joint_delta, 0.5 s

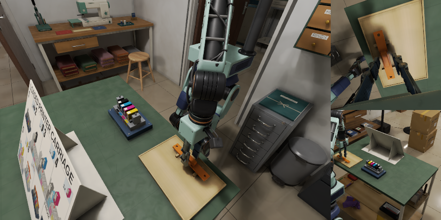R joints -30 52 9 86 -10 42 -46, 493 330 53, 1 1 -100, 100 -3 1, 40. Torso joints 418. Base. Camera 771 513 530, -49 -58 -65, -78 62 4

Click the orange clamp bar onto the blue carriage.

R500501500500500499500461 B500500500
